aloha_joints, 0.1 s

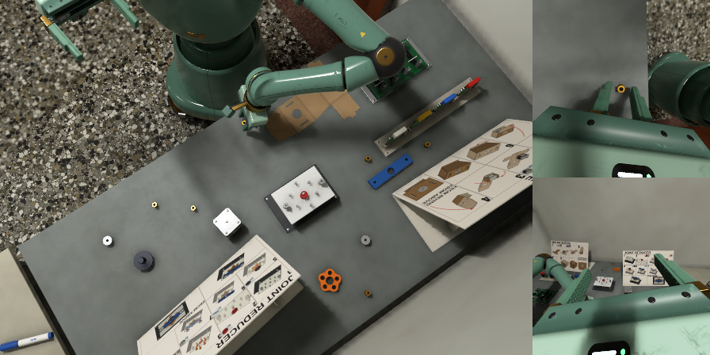R joints 111 44 -49 135 -131 70 20, 440 -32 519, 60 78 -15, 79 -57 22, 110. L joints 94 62 -108 137 -138 70 -2, 382 187 33, 12 -25 -96, -90 -44 0, 32. Torso joints 203. Base. Camera 806 327 1241, -22 -4 -98, -18 98 0
[1.639, 1.088, -1.886, 2.390, -2.412, 1.221, -0.043, 0.29, 1.944, 0.772, -0.849, 2.360, -2.292, 1.224, 0.357, 1.00, 0.203, 0.000, 0.000, 0.000]

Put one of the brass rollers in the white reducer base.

[1.607, 1.080, -1.894, 2.370, -2.438, 1.195, -0.035, 0.29, 1.944, 0.773, -0.848, 2.360, -2.291, 1.223, 0.357, 1.00, 0.203, 0.000, 0.000, 0.000]
